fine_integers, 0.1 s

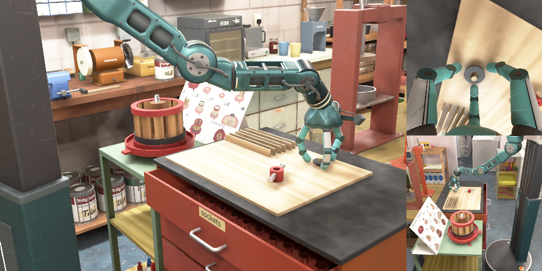R 522 -383 27, 0 0 -100, -93 37 0, 56, tips 0 -36 152, 31 18 153, -31 18 153. Base. Camera -541 -871 481, 73 61 -32, 63 -77 -4
52160,-38326,2710,-17557,26037,0,5574,0,-3647,15232,3116,1799,15256,-3123,1803,15275,0,0,0

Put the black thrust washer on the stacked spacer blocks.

52151,-38302,2707,-17560,26036,2,4889,0,-3297,15232,2716,1549,15256,-2723,1553,15275,1,0,0
